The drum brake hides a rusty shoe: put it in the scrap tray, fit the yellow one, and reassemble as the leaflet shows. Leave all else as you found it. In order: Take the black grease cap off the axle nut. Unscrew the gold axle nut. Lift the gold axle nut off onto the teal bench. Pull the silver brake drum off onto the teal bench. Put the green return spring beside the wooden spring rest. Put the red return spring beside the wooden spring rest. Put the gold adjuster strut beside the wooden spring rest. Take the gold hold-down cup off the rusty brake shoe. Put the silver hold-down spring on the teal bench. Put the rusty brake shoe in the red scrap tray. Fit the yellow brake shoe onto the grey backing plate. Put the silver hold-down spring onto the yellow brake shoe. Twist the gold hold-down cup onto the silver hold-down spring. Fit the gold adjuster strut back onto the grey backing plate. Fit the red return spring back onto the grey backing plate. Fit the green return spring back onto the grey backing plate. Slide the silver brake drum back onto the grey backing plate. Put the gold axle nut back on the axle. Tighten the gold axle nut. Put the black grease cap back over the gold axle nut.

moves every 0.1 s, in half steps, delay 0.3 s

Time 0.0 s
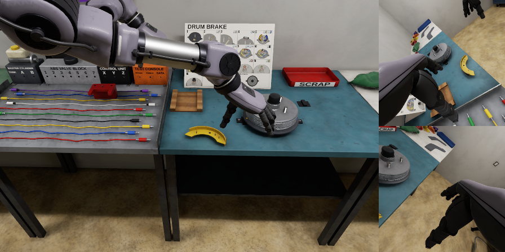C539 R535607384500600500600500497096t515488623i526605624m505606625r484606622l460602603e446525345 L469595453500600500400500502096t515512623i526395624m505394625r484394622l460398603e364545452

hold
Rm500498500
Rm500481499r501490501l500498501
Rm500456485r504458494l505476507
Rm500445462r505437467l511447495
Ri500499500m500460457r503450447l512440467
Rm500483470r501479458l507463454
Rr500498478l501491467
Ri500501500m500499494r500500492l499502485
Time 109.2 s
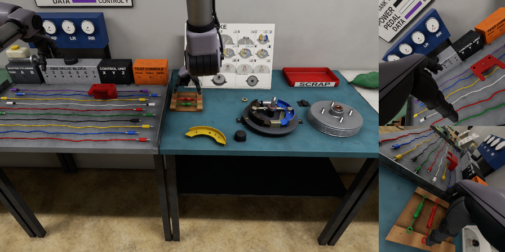C539 R494642490499600500401499517063t515493624i525599627m505543574r489540566l473538560e507572413 L362603480500600500500500400096t515512623i526395624m505394625r484394622l460398603e359562375

R594490469500498500500i500504498
R593492470i500504498
R594494469i500504498
R596494467498498501500t500502501i501506499
R596492467t500507501i500501500m500500497r500500497l500500498
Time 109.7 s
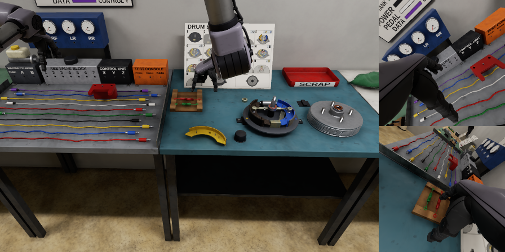C539 R511637484500600500401499517057t515497625i525594628m505543574r489540566l473538560e525569406 L362604480500600500500500400096t515512623i526395624m505394625r484394622l460398603e359562375

R599492468t500500499i500505498m500500501r500500501l500499500
R595494466t500498499i500501499m500500501r500500501
R596494467500498500500i500502499l500500501
R596492467
R596492467
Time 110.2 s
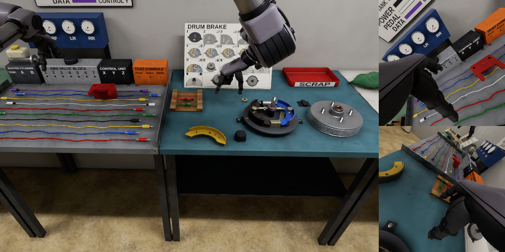C539 R539634475499600500401499515055t515500625i525596627m505543574r489540565l473537559e548558402 L362603480500600500500500400096t515512623i526395624m505394625r484394622l460398603e359562375

R593492467500498500500
R591492468
R587494472t500502500i501506498
R564500479t500507501i500501500m500500498r500500498l500500498
R540506487t500499500i500506498m500500499r500499500l500500499
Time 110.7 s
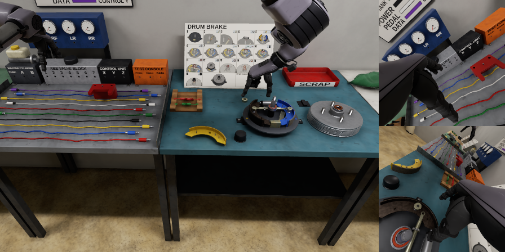C539 R562633467499600500401499514056t515497624i525594628m505543574r489540566l473537560e562545402 L362604480500600500500500400096t515512623i526395624m505394625r484394622l460398603e359562375

R520506493i500503498m500500501r500500501l500500501
Rt500496499i500503498m500500501r500500501l500500501
hold
hold
hold
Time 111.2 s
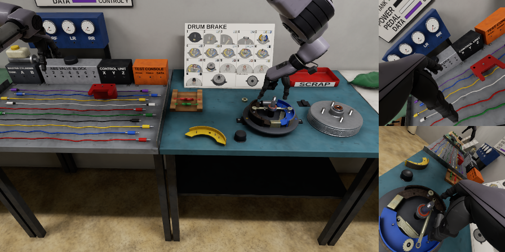C539 R578632462499600500401499514056t515498625i525595627m505543574r489540566l473537559e566542406 L362603480500600500500500400096t515512623i526395624m505394625r484394622l460398603e359562375

Rt500503501i500505499
Rt500508501i500501500m500500498r500500498l500500498
R500504500t500499500i500505498m500500501r500501500l500500501
R500520500500498500500t500497500i500502499m500500501r500500501l500500501
R498536501m500500501r500500501l500500501
R497542502502498499500
R498538501
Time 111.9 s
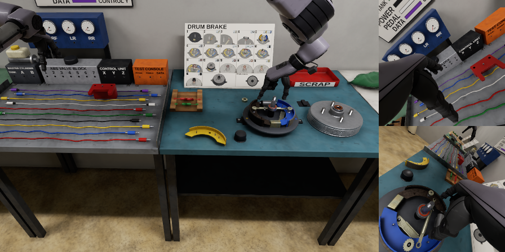C539 R578633462499600500401499514053t515501625i525596627m505543573r489540565l473537559e565542406 L362604480500600500500500400096t515512623i526395624m505394625r484394622l460398603e359562375

R500526500
R500516500499500498500t500501500i500506499
R500508500t500506501i500501500m500500497r500500498l500500498
Rt500508501i500498500r500500497
Rt500506501i500497501m500500497r500500497l500500497
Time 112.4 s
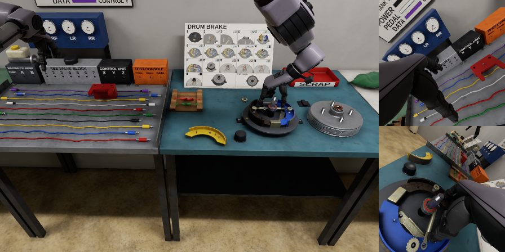C539 R577642462499600501401499512057t515497625i525594628m505543575r489540566l473537560e559548413 L362603480500600500500500400096t515512623i526395624m505394625r484394622l460398603e359562375

Rm500500497r500500497
Rt501505500m500500497r500500497l500500498
R497500500i500498500m500500497l500501498
R499498498r500501499
R500498500t501504500i500497500m500501500
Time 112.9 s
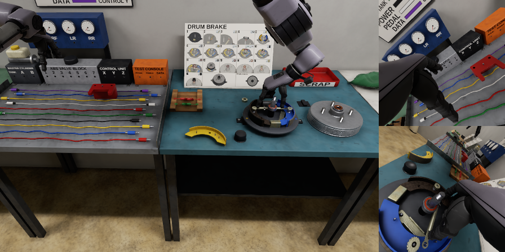C539 R577643462500600500401500512055t514500625i525596627m505544571r489540563l473538557e559549414 L362604480500600500500500400096t515512623i526395624m505394625r484394622l460398603e359562375

Rt501505500i500496500
Rm500500501
Rt500503500i500497500
Rt500503500i500497500r500500501l500500501
Rt500503500i500497500
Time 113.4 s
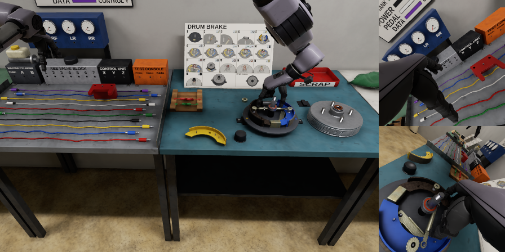C539 R577642462500600500401500512048t515505625i525593627m505544568r488541561l473538555e559549413 L362603480500600500500500400096t515512623i526395624m505394625r484394622l460398603e359562375

Rt500503500i500497500
Rt500505500i500496500
Ri500495500m500500499r500500499l500500499
Rt501507500i500495500
Rt501507500i500495500m500500498r500500498
Rt501508499i500494500l500501499
Rt501509499i500493500m500500498r500501498l500501498
Rt501510499i500491500
Rt501512499i500490500m500501498
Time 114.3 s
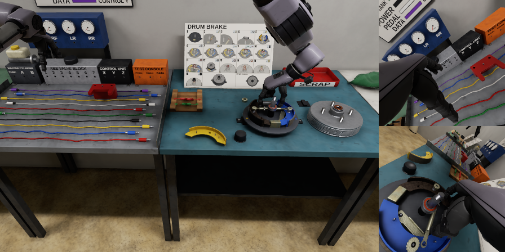C539 R577642462500600500401500512041t515509625i524587627m505544568r488541561l473538555e559549413 L362603480500600500500500400096t515512623i526395624m505394625r484394622l460398603e359562375

Rt501513499i499489500r500500499l500500499
R499502498t501514499i499487500m500500498r500500498
Rt501515499i499486500r500501498l500501499
Rm500500499l500501499
Rm500501499
Rl500500499
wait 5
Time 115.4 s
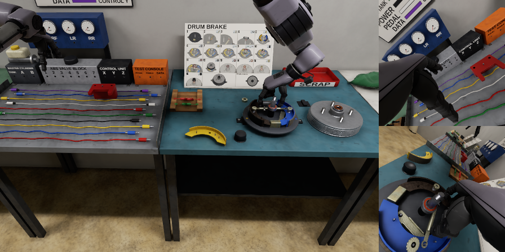C539 R577642462499600500401499513042t514509625i524587627m505545563r488543556l472540551e559549413 L362603480500600500500500400096t515512623i526395624m505394625r484394622l460398603e359562375

R497496500
R497490500
R500488503
R499486508
R498484511
R500478513
R503458508
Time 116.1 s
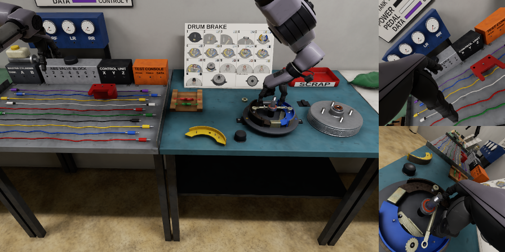C539 R577640462500600500401500513041t514509625i524587627m505545563r488543556l472540551e560548412 L362604480500600500500500400096t515512623i526395624m505394625r484394622l460398603e359562375

R498440504
R476450508
R452474519
R433494528
R427506533
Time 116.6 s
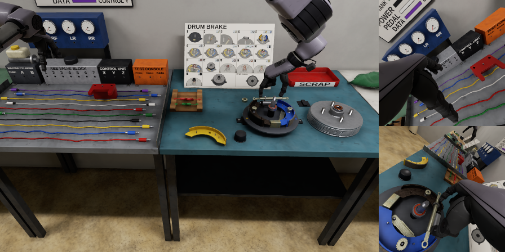C539 R577630465500600500401500512041t513510625i524587627m505545563r488543556l472540551e565542407 L362604480500600500500500400096t515512623i526395624m505394625r484394622l460398603e359562375

R424512535
R424514535
R424516535
R423516534
R423516534
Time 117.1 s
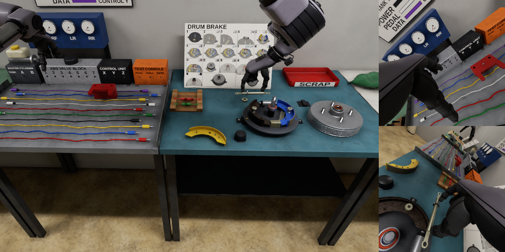C539 R558630472500600500401500512041t513510625i524587627m505545563r488543556l472540551e562546404 L362603480500600500500500400096t515512623i526395624m505394625r484394622l460398603e359562375

R425514534
R425514534
R423516534
R421516535
R423514534
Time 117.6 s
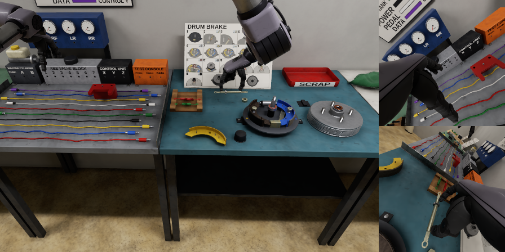C539 R538634481500600500401500512041t513510625i524587627m505545563r488543556l472540551e547559408 L362603480500600500500500400096t515512623i526395624m505394625r484394622l460398603e359562375

R423514534500502500500
R424516532
R423516534
R424514535
R425514534
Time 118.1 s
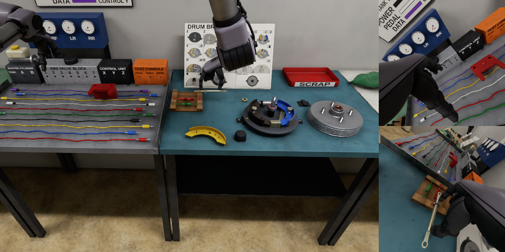C539 R517638490500600500401500513041t513510625i524587627m505545563r488543556l472540551e529567414 L362604480500600500500500400096t515512623i526395624m505394625r484394622l460398603e359562375

R429514532
R439516526
R456516518
R479510509
hold
